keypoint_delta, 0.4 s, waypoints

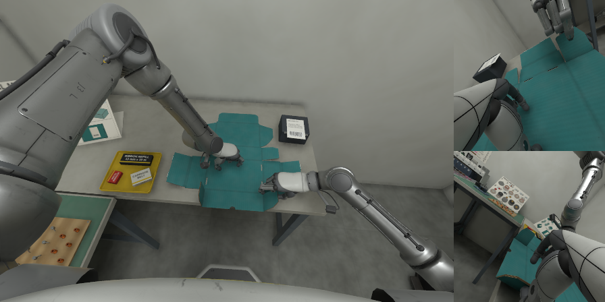R 150 656 290, -41 91 6, -90 -41 13, 27, tips 15 20 122, 17 80 123, 7 47 80, -11 43 71. L 10 693 433, 1 100 0, -96 1 -27, 42, tips 12 -11 130, 16 -90 132, 7 -47 80, -11 -44 71. Base. Head 3 53. Camera 709, 0 80 60, 100 0 0

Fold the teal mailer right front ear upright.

R469490505485496500495496499t500502499i500500500m500499500r500500499 L500511500494500498503501501t500498500i499496500m501500500r500501499 B500500500 E501500
